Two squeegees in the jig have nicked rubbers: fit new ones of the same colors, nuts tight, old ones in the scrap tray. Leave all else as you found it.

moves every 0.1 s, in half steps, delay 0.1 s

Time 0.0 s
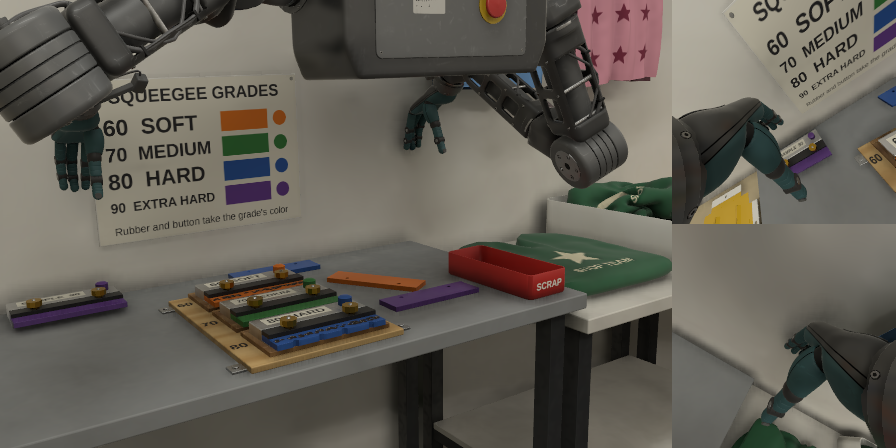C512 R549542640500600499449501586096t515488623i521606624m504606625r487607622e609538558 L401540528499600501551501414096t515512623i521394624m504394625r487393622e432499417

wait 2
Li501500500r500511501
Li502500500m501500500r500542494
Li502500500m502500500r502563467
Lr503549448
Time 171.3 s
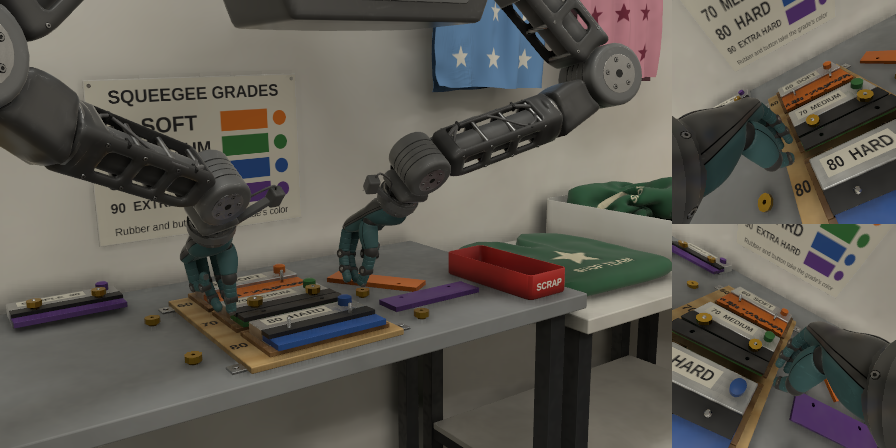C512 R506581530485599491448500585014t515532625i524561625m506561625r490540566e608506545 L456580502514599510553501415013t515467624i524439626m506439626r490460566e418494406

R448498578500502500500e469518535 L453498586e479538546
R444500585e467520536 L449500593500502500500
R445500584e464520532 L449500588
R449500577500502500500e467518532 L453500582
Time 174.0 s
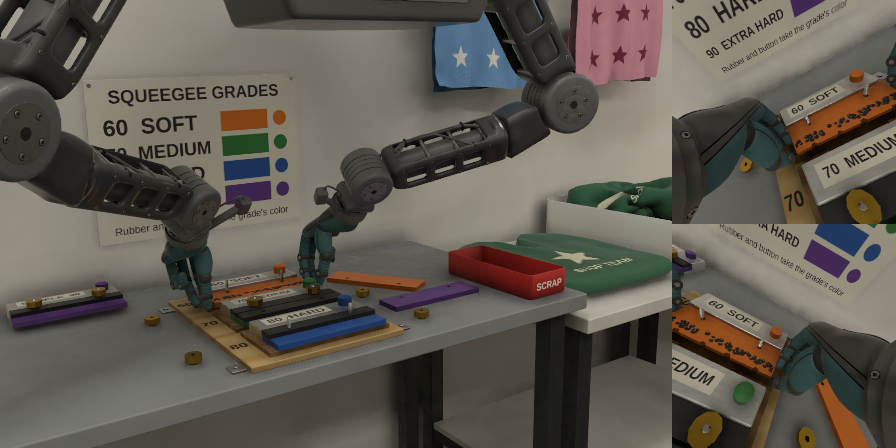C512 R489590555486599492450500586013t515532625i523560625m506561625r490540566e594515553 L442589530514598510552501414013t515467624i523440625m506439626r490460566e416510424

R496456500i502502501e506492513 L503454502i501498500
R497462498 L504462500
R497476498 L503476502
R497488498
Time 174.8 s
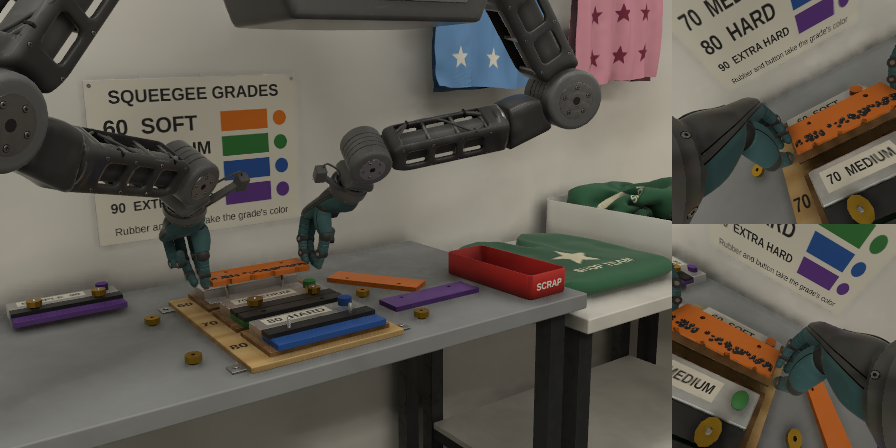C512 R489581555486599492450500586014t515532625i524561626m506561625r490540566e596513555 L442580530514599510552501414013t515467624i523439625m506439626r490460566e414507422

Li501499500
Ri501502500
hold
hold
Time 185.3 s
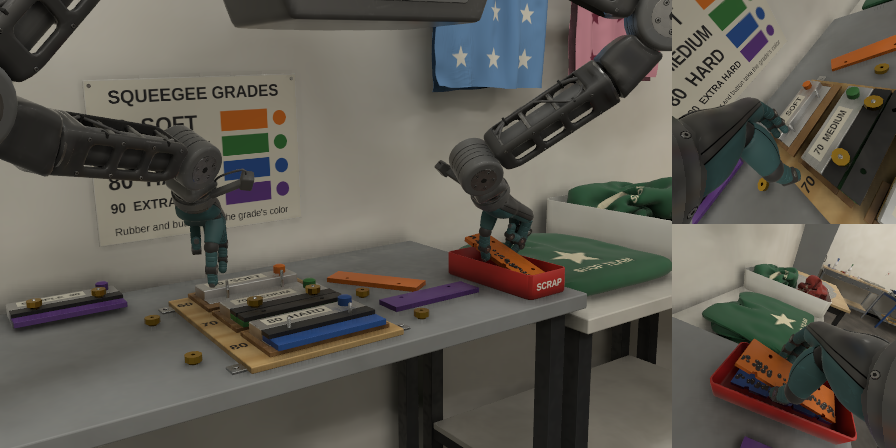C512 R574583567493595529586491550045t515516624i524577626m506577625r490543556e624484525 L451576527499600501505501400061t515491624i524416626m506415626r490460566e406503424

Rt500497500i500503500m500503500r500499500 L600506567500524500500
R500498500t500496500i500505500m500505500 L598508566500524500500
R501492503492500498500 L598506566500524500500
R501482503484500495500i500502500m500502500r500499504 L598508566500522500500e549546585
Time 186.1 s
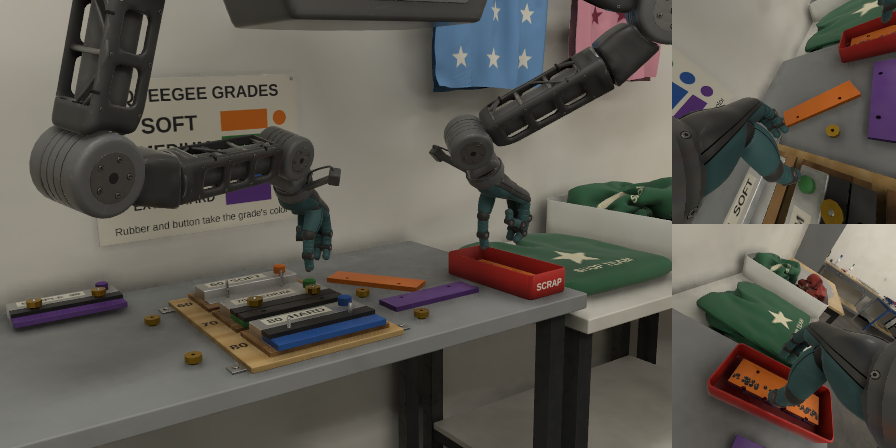C512 R574576568498600509586497551055t515512625i524582626m507582626r490541562e626481529 L491579554499600501474500404061t515491624i524416626m506415626r490460566e428526456

R532486501486500496500e518446602 L584506558500520500500
R531496502r500500501e508440645 L572504548500516500500
R528500503r500500501e494444646 L560504543500514500500
R519500500e489464596 L556504539501514498500
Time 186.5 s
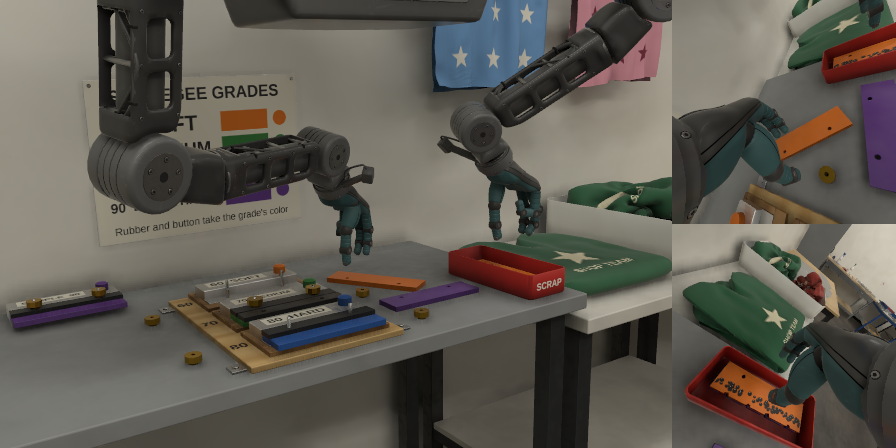C512 R580574568500600500586500552055t515512625i524582626m507582626r490540565e629471547 L507580565499600501461500408061t515491624i524416626m506415626r490460566e438528472

R510500499e490484548 L547504531501512498500
L526502518
L512500507
hold
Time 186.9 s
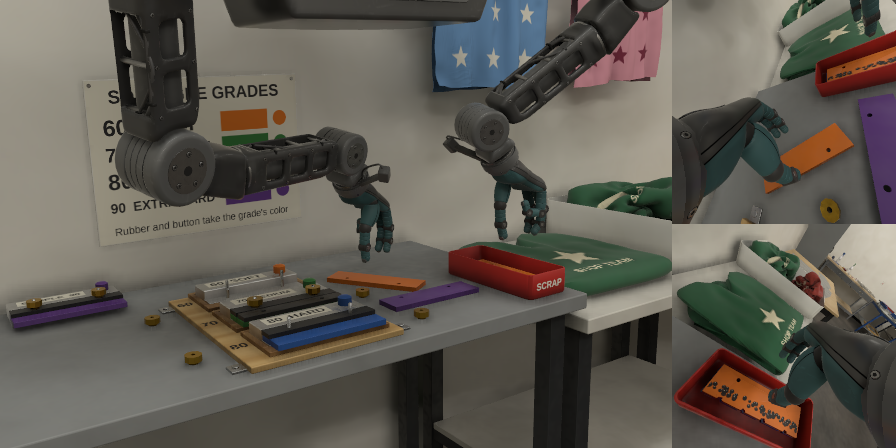C512 R582574568500600500586499551055t515512625i524582626m507582626r490540566e627467560 L515580571499600501455500411061t515491624i524416626m506415626r490460566e444527481

hold
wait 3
L500502500
L500506500
L498522499
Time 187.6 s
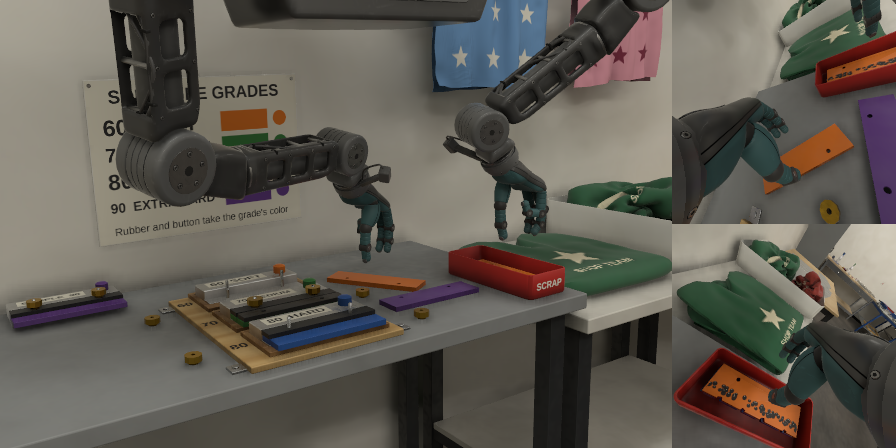C512 R582574568500600500586500551055t515512625i524582626m507582626r490540566e627467560 L515580571500600501455501411061t515491624i524416626m506415626r490460566e444527481

L498540499498500499500
L498558499
L500560500
L500544500
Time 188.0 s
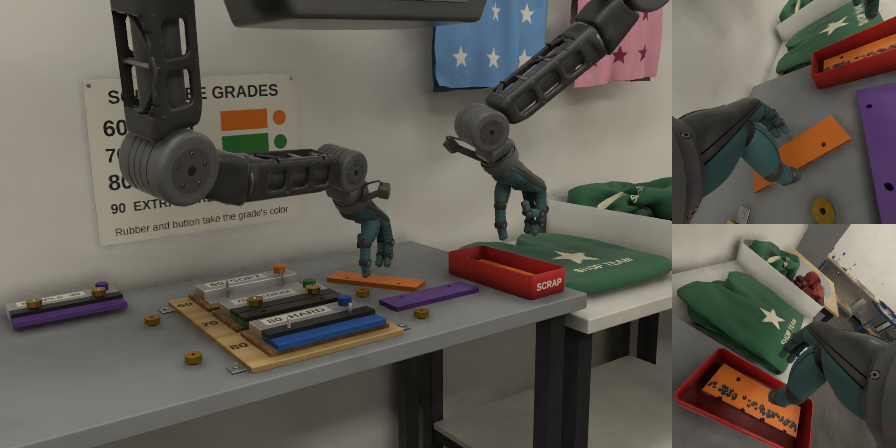C512 R582574568500600500586500551055t515512625i524582626m507582626r490540566e627467560 L515589571500600500455500411061t515491624i524416626m506415626r490460566e445527481

L500524500t500494500i500505500m500506500
Lt500488500i500511500m500512500
Lt500489500i500511500
R499500497 Li500502499m500504499r500500499
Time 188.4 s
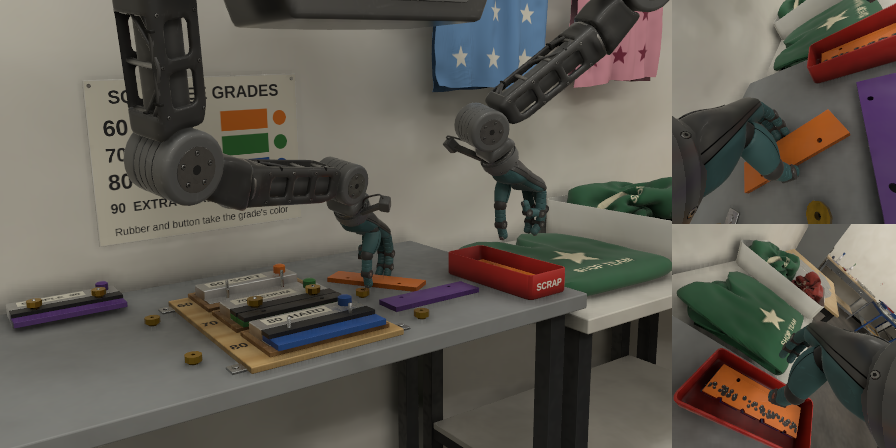C512 R582574568500600500586500551055t515512625i524582626m507582626r490540566e627467560 L516593571500600501455501411048t515485625i524423626m506422626r490460566e447527481

Lt501486498i499503499m500504498r500500497
Lt501480496i499507498m500507497
Lt501482497m500508498r500500497
Lt501481496i499510498m500510498r500500497
Li499510499
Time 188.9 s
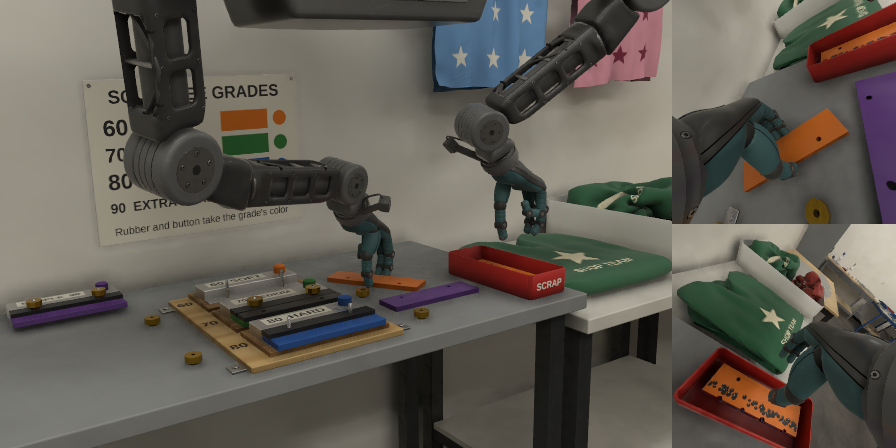C512 R582574568500600500586500551055t515512625i524582626m507582626r490540566e627467560 L515593571500600500455500411045t515483624i523423625m506423625r490460563e447527481

Lr500500497
hold
L498502499i500509499r500499497
L498492499
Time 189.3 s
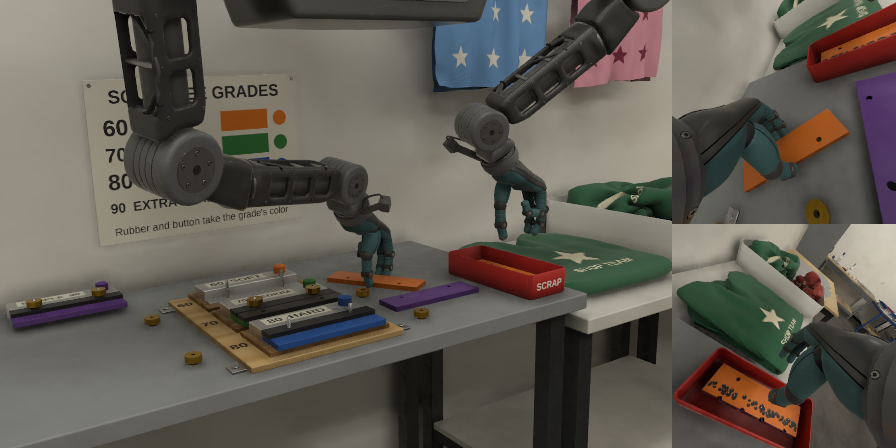C512 R582574568500600500586500551055t515512625i524582626m507582626r490540566e627467560 L516593571500600500455500411045t515483624i523423625m506423625r490459559e447527481

L498468499
L500440500r500499499e483500501
L500422500
R496500500500496500500 L496422500500504500500
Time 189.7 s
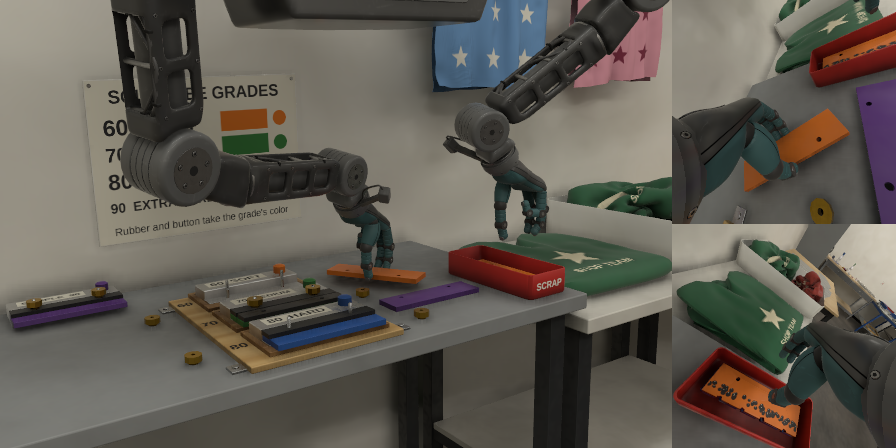C512 R582574568500600500586500551055t515512625i524582626m507582626r490540566e627467560 L515587571500600500455500411045t515483624i524423625m506423625r490458557e445527481

R480500498500484500500 L485442493500520500500
R460500497500470500500 L467468485499540502500
R430500493500450500500 L441490474499566502500
R408500489500432500500 L424498464500588500500
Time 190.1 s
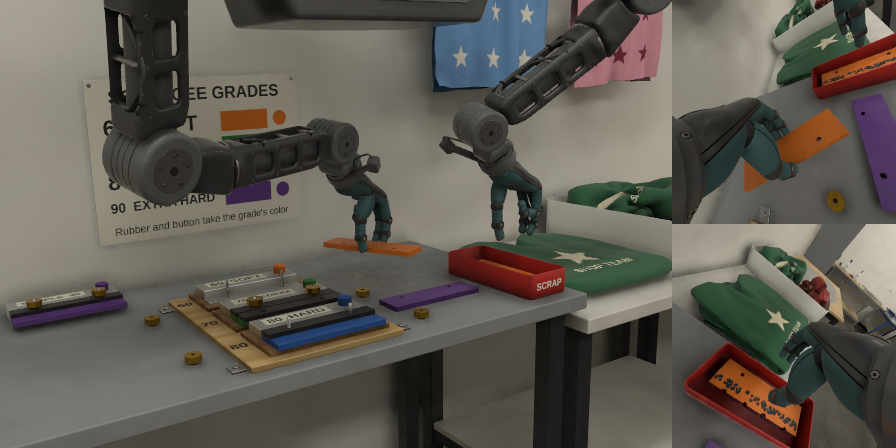C512 R579574567500600500580500560055t515512625i524582626m507582626r490540566e627469559 L513576569500600500444500417045t515483624i524423625m506423625r490458556e437526483

R396500486500422500500 L413504459500598500500
R395500488500422500500 L412502461498602499500
R397500489500420500500 L412502461498604499500
R395500488499418502500 L410502460498606499500e448450539
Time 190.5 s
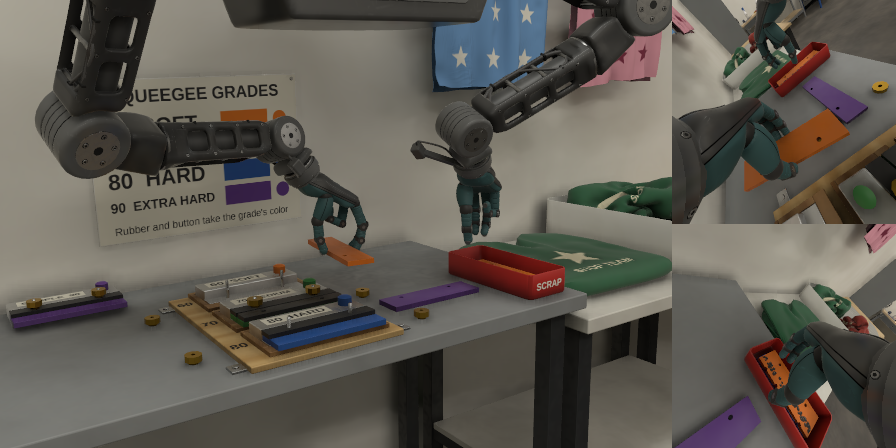C512 R559574565501600500542500591055t515512625i524582626m507582626r490540566e625478555 L497576561499600501406499467045t515483624i524423625m506423625r490458556e413515491

R393500487499418502500 L409504457498606499500
R393500487499418502500 L412504456497606498500
R393500487499418502500 L413502459497606501500t502481497r500499499
R393500487499418502500e475528529 L414504460497602501500
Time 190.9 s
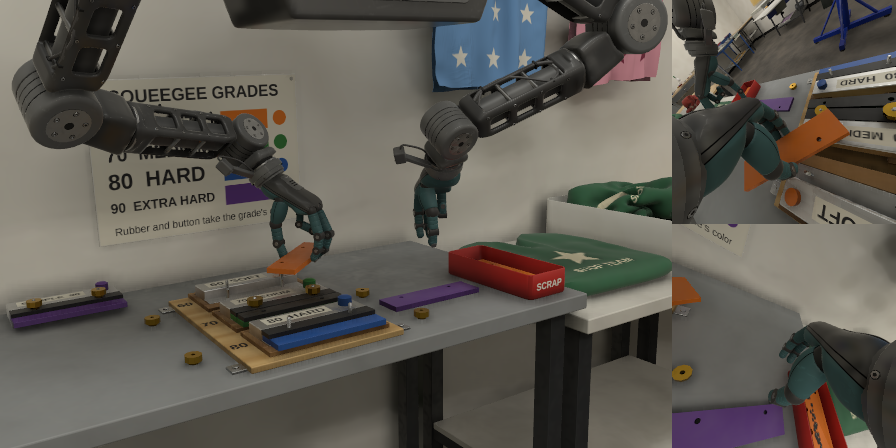C512 R541573563501600500494500600055t515512625i524582626m507582626r490540566e621485556 L482576554500600502404499529045t515483624i524423625m506423625r490458556e405506498

R407502488499428502500e474524531 L431510468497584501500
R425502492499442502500 L447518475497560501500
R455500494499464502500 L472518488499534502500
R480500498499482502500 L488512493500516500500
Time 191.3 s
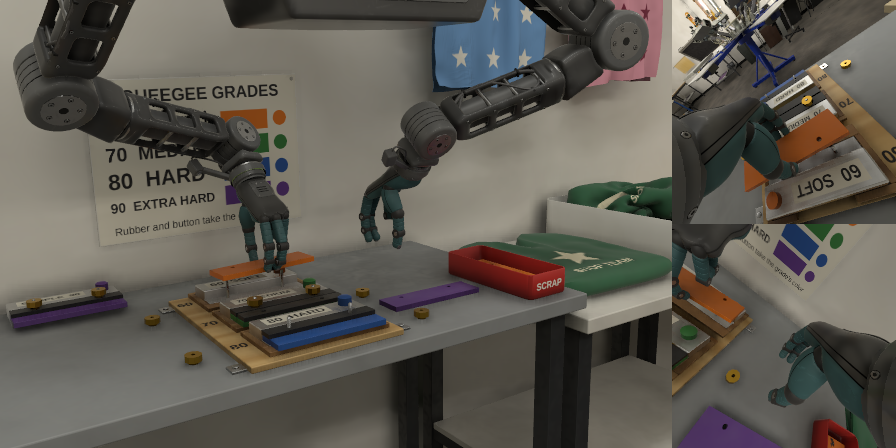C512 R519574560501600500441500581055t515512625i524582626m507582626r490540566e616491561 L466578546500600501443500582045t515483624i524423625m506423625r490457556e403501503

L498504499500504500500
hold
R500500500
hold
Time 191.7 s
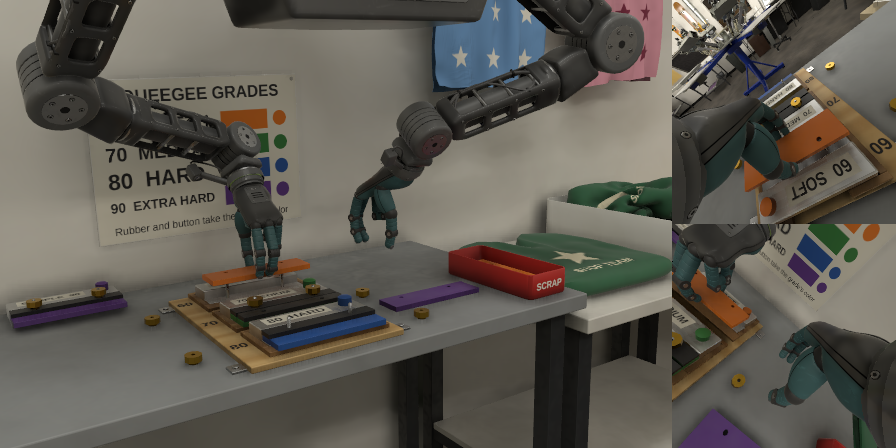C512 R516574560500600500435500576055t515512625i524582626m507582626r490540566e615491562 L464579546500600500449500586045t515483624i524423625m506423625r490457556e403501504

hold
L500502500
L499502502498500499500
L499502502
L501502503498500499500
L502506501
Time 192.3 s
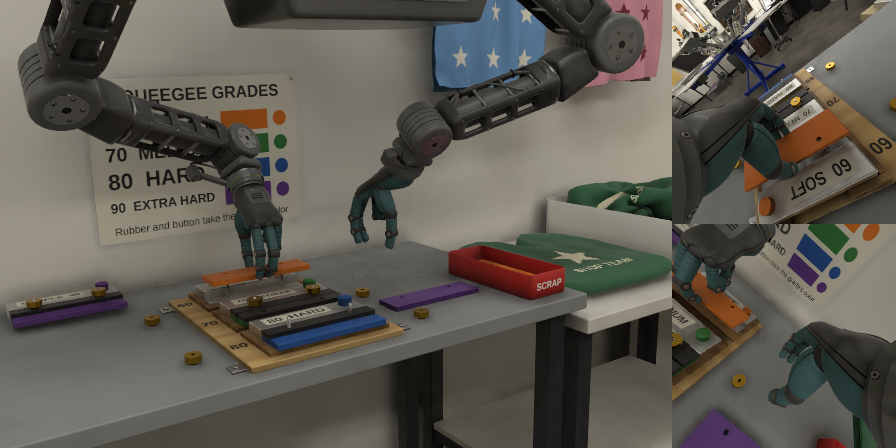C512 R516574560500600500435500576055t515512625i524582626m507582626r490540566e615491562 L464580546500600500449500586045t515483624i524423625m506423625r490457556e404502504

L500510500
L498510499
L498510499
hold
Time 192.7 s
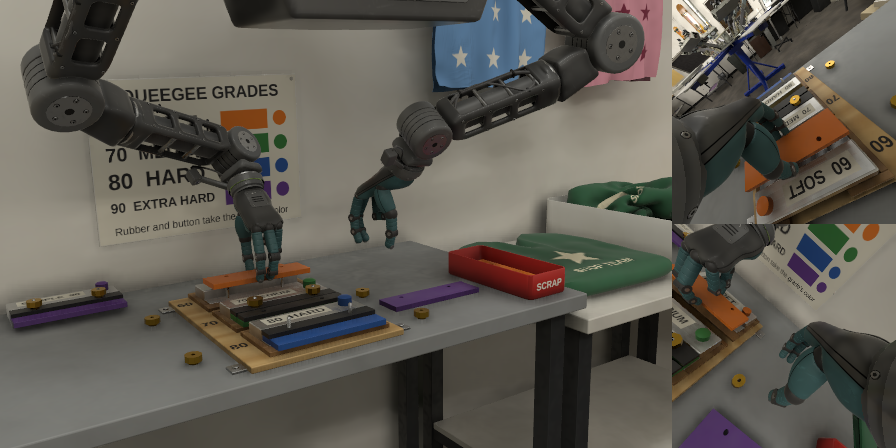C512 R516574560500600500435500576055t515512625i524582626m507582626r490540566e615491562 L464581546501600499449501586045t515483624i524423625m506423625r490457556e405502504

hold
hold
L500500500
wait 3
Rt500512500i500488500m500488500 L500504500
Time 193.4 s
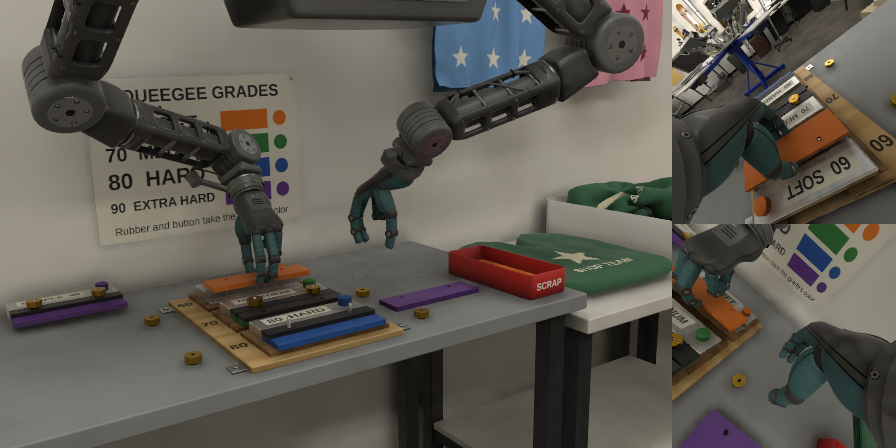C512 R516574560500600500435500576055t515512625i524582626m507582626r490540566e615491562 L464582546501600499449501586045t515483624i524423625m506423625r490457556e405502504

L500508500t501485498i499507499m500507499
Rt500511500i500487500m500487500 L500510500t500495500i500502500m500502500
Rt500511500i500491500m500489500 L502508501t500501500i500499500m500499500
Rt500509500i500493500m500494500 L502506501t500503500i500497500m500497500
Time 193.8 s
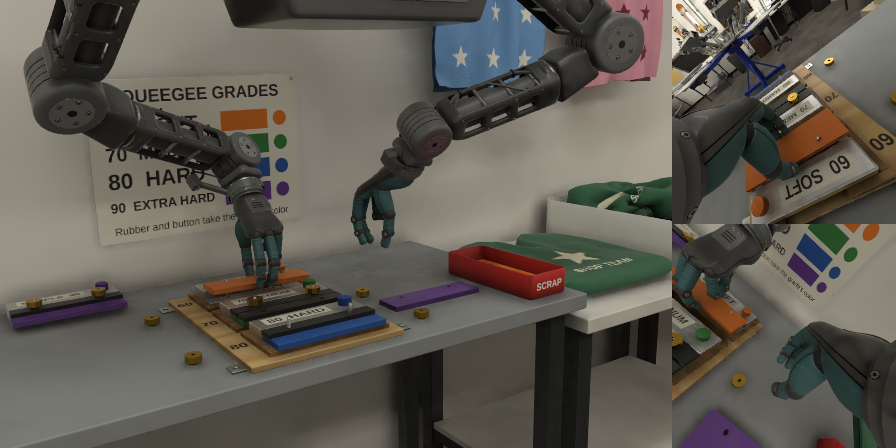C512 R516574560500600500435500576031t515524625i524570626m507569626r490540566e615491562 L464584546501600499449501586046t515484625i524423625m506423625r490457556e406503504

Rt500505499i500495499m500495499 L500502500t500505500i500495500m500495500
Ri500496499m500497499 Lt500504500
Rt500506498i499495499m500495498r500500499 L500498500i500498500m500499500
Rt500502500i499499500m500499500r500500499 L500482500t500503500
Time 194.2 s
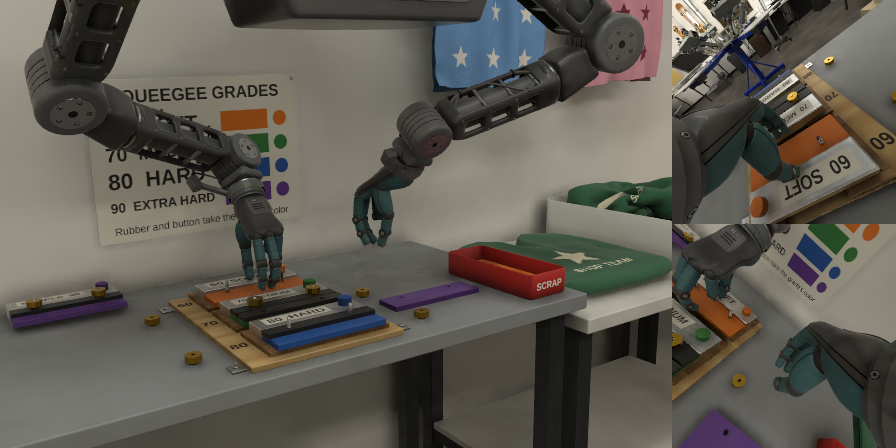C512 R516574560500600500435500576014t515532624i524561625m507561625r490540566e615491562 L464584546501600499449501586055t515488625i524418626m507418625r490457556e406503504

Rt501508498i499497499m499497499r500500498 L500466500500498500500t499494500i499506500m500506500r500503511
R498500499t500498501i500502501m500502501r500500501 L498456499500496500500t499488500i499512500m500512500
R498502496 L499458495498490499500t500488500i500512500m500512500
R497502489499502502500 L498472485499468497500t500489500i500513500m500513500r500500502
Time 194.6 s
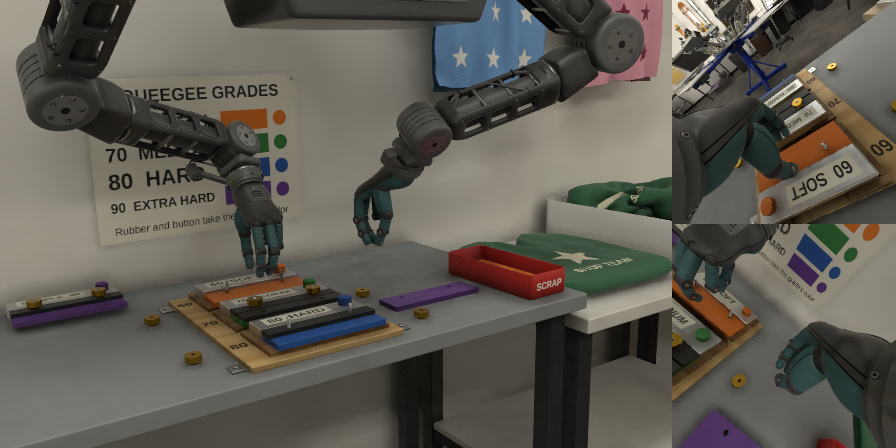C512 R516574560500600500435500576009t516536623i523560625m506560625r490540565e615491562 L464578546501600500448501585039t515481625i523426626m507427626r490460565e404502503

R494504480499504502500 L496490472501442498500t500489500m500506500e454502433
R491506469496506502500 L495504455501418498500t500496500i500506500m500506500e444504396
R490506462495506504500 L493504449500404496500t500495500i500504500m500504500
R490506462497506505500 L493504446500396493500t500497499i500503499m500503499
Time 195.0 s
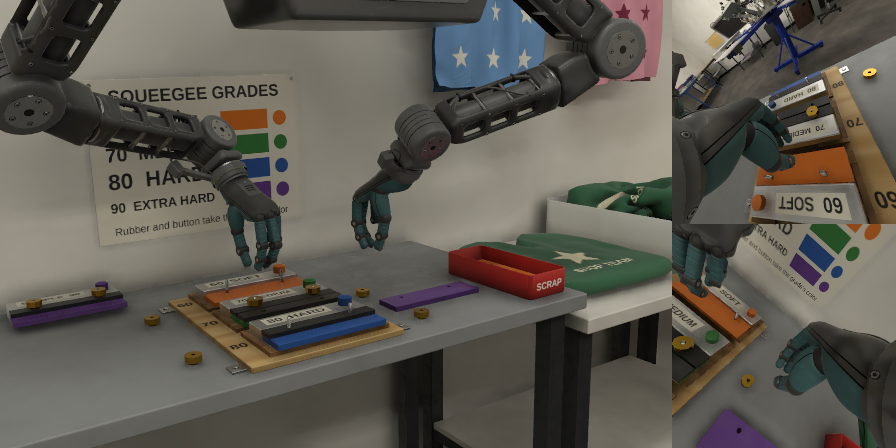C512 R515574555499600498437500578013t515533624i523561626m507561625r490540566e615494559 L463576540502600501417501555019t515471625i524437626m507437626r490460566e395502491

R490506462497506505500 L494504445500394493500t501490497i499506498m500505498r500500498
R488508462497506505500 L494504445499394495500t500499500i500501500m500501500r500500499
R489506463497506505500 L493504446497396493500i500498501m500499501r500500501
R491506464498506503500 L493504449498400492500r500500501
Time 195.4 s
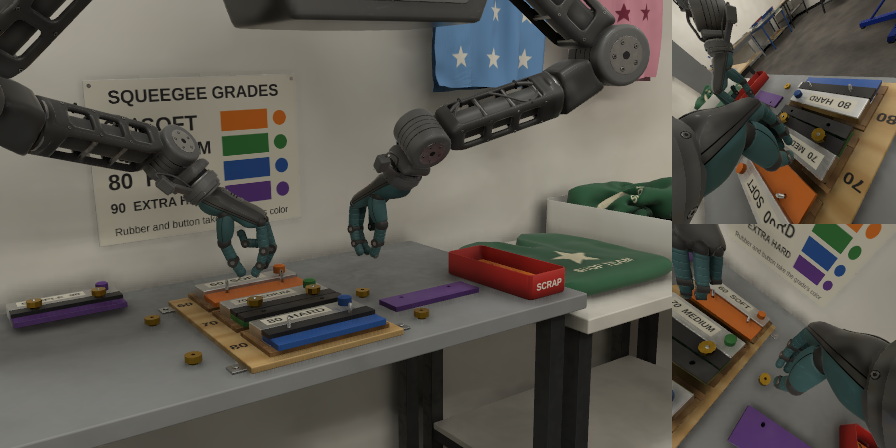C512 R512576548495600496440500580013t515533624i523561626m507561625r490540566e614497553 L462576529505600503401505486010t515465624i523441625m507440625r490460565e388500462

R493506465498504503500 L495504450498404492500
R493506470498504503500 L496502456498414492500
R492504474498504503500 L496502460497422493500
R493504477498504503500 L496504465497428493500e547494410
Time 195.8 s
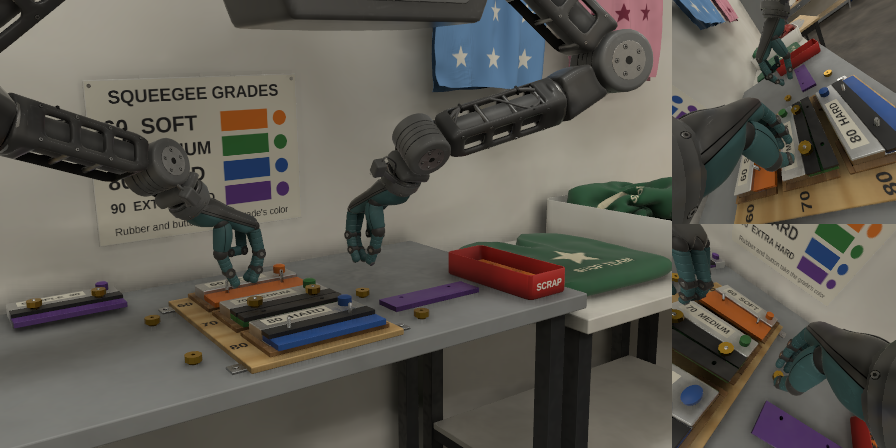C512 R511577541492600495443500582013t515533624i523561626m507561625r490540566e613500548 L461577520509600505429510430014t515468625i523439626m507439626r490460566e390495437

R492504474498504503500 L497506463495428492500e550494418
R493506473496504502500 L495506462495424492500e555494424
R491504472496504502500 L494504459492422493500e560494427
R492504470497504505500 L495504457492418493500e572494427
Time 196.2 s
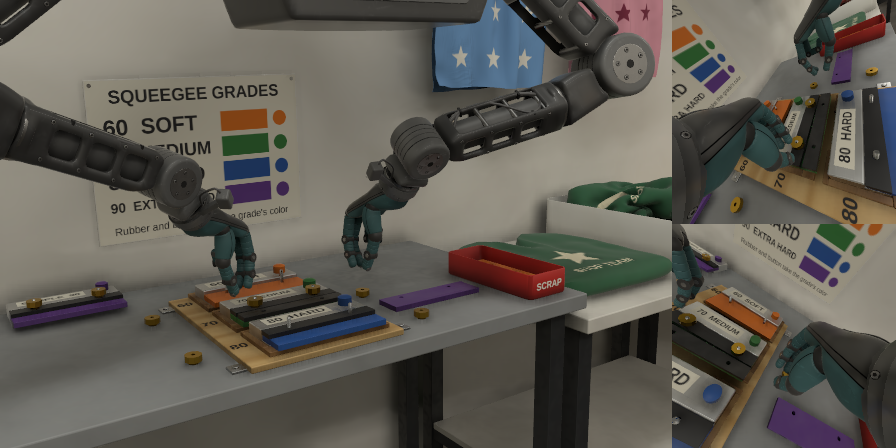C512 R509578536490599493445500584013t515533624i523561626m507561625r490540566e612502543 L459578512511599507473509404014t515468625i523439626m507439626r490460566e399494420

R491504472497506505500 L493504458492414493500e592498425
R492508470 L494506456492414490500
R493510470496504502500 L493508458491418492500
R493510477498504503500 L494510468494436494500
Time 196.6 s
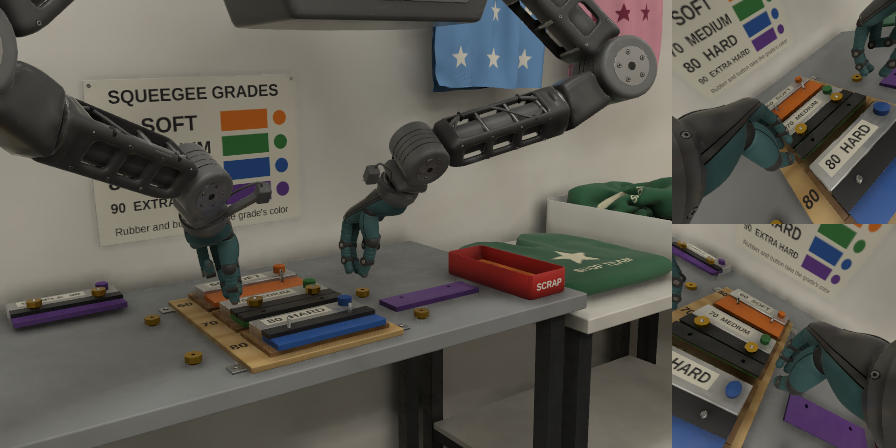C512 R507579530487599492448500585013t515533624i523561626m507561625r490540566e611504539 L458578504514599508530504405014t515468625i523439626m507439626r490460566e416492406

R497510489 L499512483497462498500
L499510495498484499500
R499504502
hold
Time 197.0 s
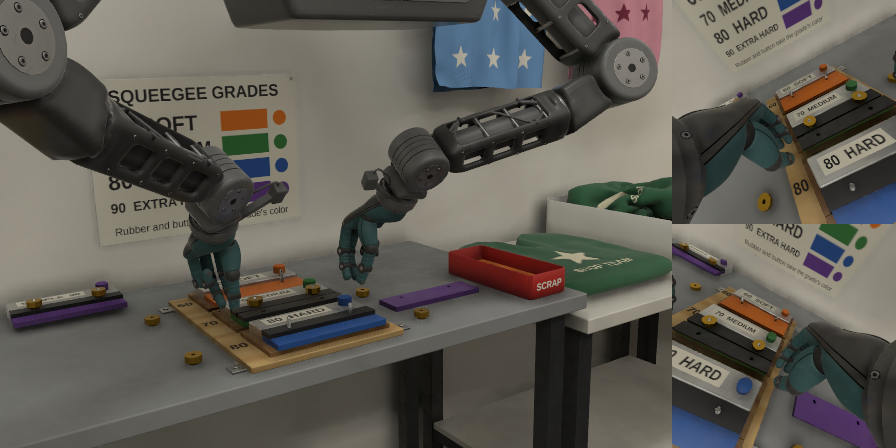C512 R507580527486599491449500586013t515533624i523561626m507561625r490540566e610505536 L457580500514599510552501414014t515468625i523439626m507439626r490460566e429493400

L501500498
hold
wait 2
R500506500 L500506500
R499514502 L502514501
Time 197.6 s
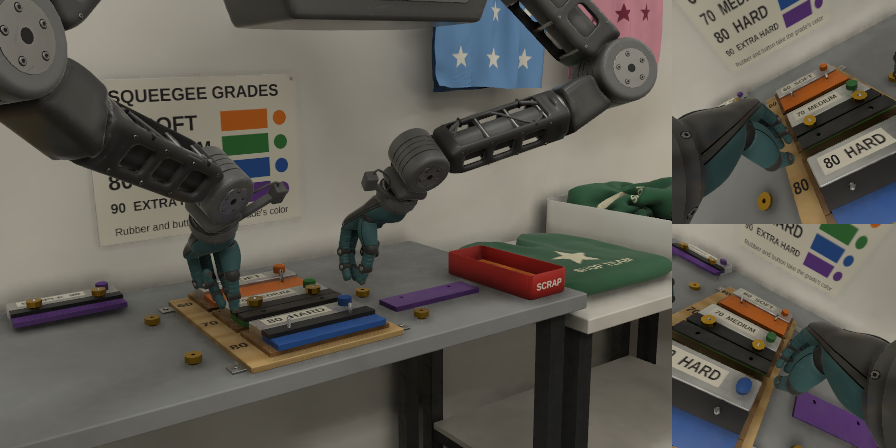C512 R507581527486599491449500586013t515533624i523561626m507561625r490540566e610505536 L458580500514599510552501414014t515468625i523439626m507439626r490460566e429493400

R498528503500498500500 L502528501
R498536503e490510508 L502536504500498500500
R501534503 L502534504
R499522502 L503522502
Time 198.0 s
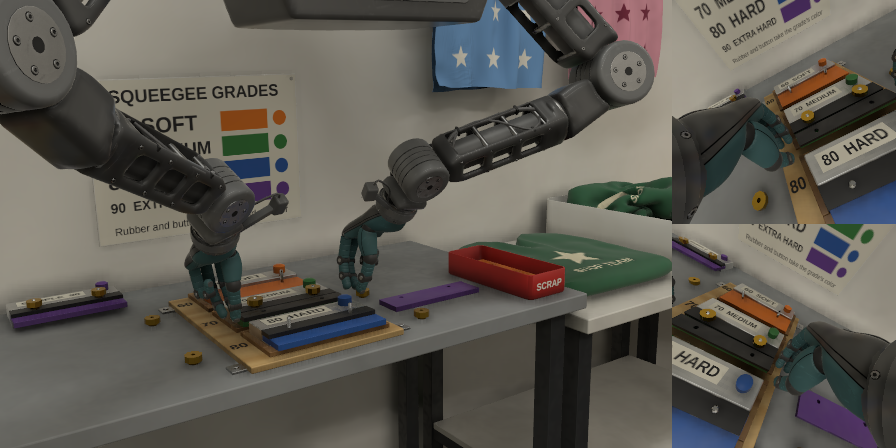C512 R506585528486599491448500586013t515533624i523561626m507561625r490540566e609506536 L458585501514599509552501415014t515468625i523439626m507439626r490460566e431495401

R493510496 L507510504
R488504493 L509504505e504508505
R491500495 L509500505e501508505
R497498498
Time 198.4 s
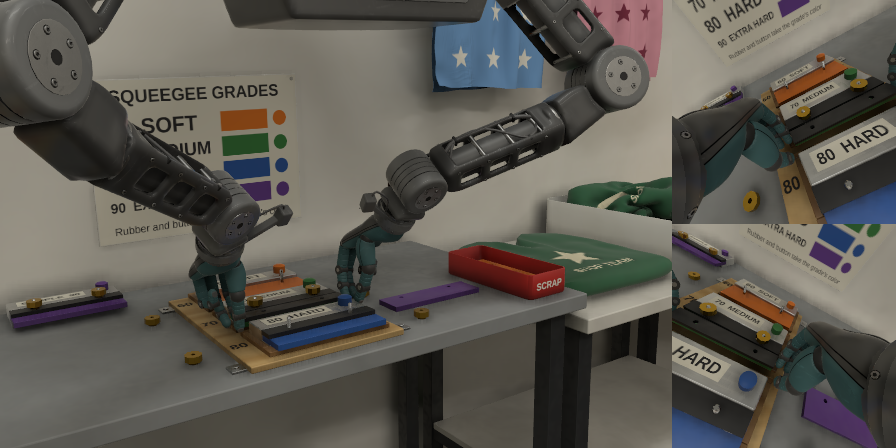C512 R505589527486599491448500586013t515533624i523561626m507561625r490540566e607508536 L459588501514599509552501415014t515468625i523439625m507439626r490460566e433497402

R498494499i501500500 L505496503i501500500
R499490497 L504490500
R499478497 L503476502
R498466499i501501499 L504464500i501499500
